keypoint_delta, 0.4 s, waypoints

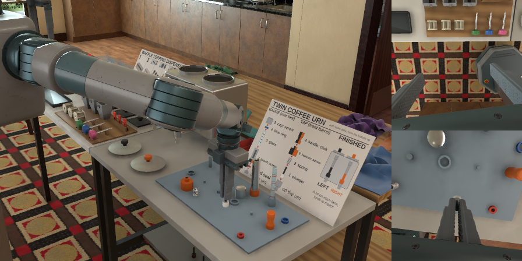R 97 698 1093, 0 100 1, 60 0 -80, 7. L -649 358 1809, 0 100 0, 71 0 -71, 128. Base. Camera 790, 0 41 91, 100 -1 0

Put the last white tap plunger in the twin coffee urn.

R441446653504501495496500506 L500500501 B500500500
